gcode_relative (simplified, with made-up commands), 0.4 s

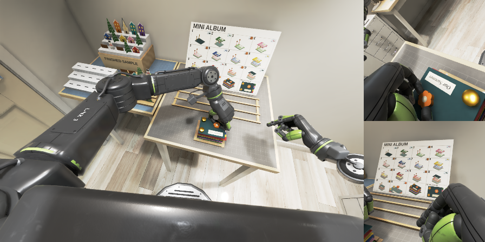R 380 -305 121, 38 65 -66, 92 -17 36, 0, tips 21 44 80, 17 48 125, 6 44 74, -10 40 66, -22 39 60. L 407 -123 52, 0 0 -100, 62 78 0, 11, tips 17 -28 106, 17 -65 108, 6 -44 66, -10 -41 59, -21 -40 53. Base. Head 5 57. Camera 91 3 548, 55 5 -83, 9 -100 0

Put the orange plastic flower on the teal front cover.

T2 G91 G1 X0.0 Y0.0 Z0.0 A0.0 B0.0 C0.0 S21.6
T2 M100 (thumb) -1.0 6.8 -0.5
T2 M100 (index) -1.0 -8.1 -1.1
T2 M100 (middle) 0.0 0.0 4.9
T2 M100 (ring) 0.0 1.6 4.7
T2 M100 (little) -0.5 0.0 2.0
